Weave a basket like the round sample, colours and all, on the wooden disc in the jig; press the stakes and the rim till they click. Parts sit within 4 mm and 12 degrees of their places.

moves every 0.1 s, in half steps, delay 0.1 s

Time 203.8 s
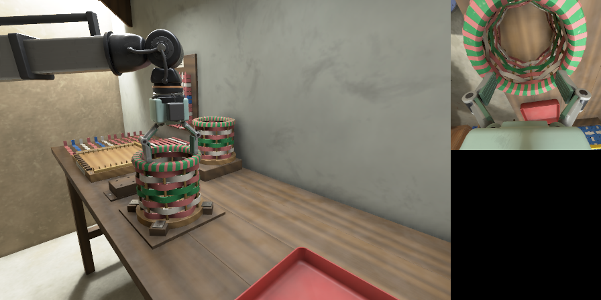C516 R470543381500600500585500553096e445488379

R502528500
hold
hold
R502502500
R502476500
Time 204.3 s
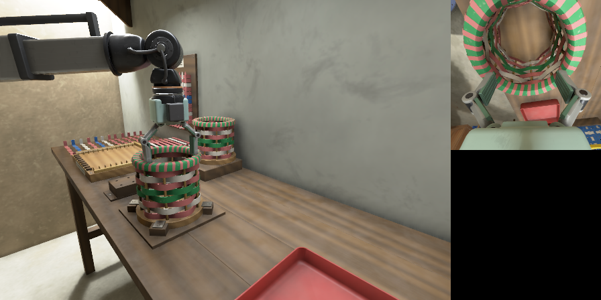C516 R470543381500600499585500553096e445488379

R501454496
R494436487
R479430458
R466436427
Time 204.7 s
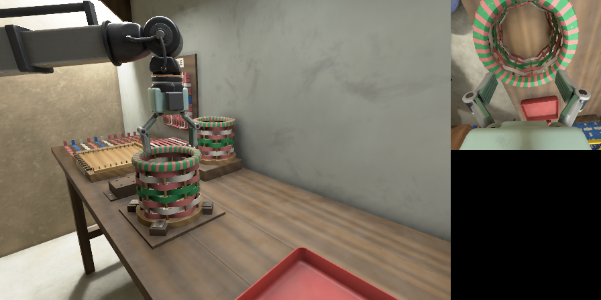C516 R470538380500600500585500553096e445483378

R455442401
R448452391
R456466407
R465478431
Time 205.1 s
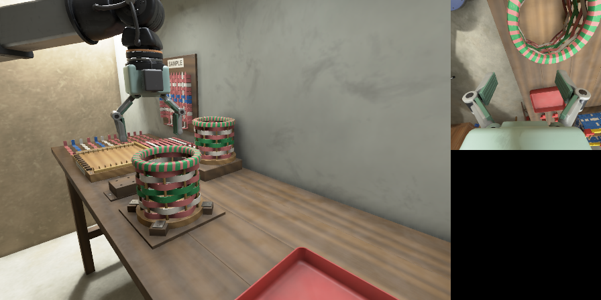C516 R464528366500600500585500552096e439475367

R481488460
hold
hold
hold
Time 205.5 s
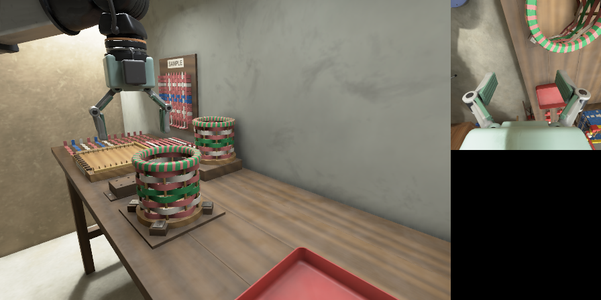C516 R459525357500600500585500553096e435472359

hold
hold
hold
hold
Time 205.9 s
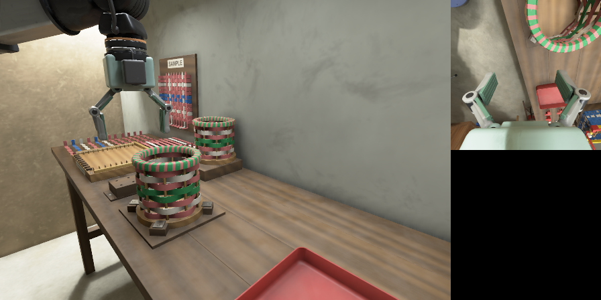C516 R459525357500600500585500553096e435472359

hold
hold
hold
hold
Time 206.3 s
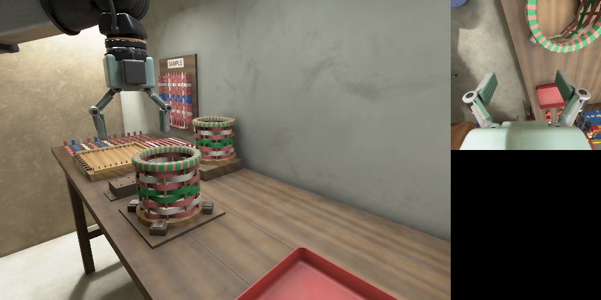C516 R459525357500600500585500553096e435472359

done
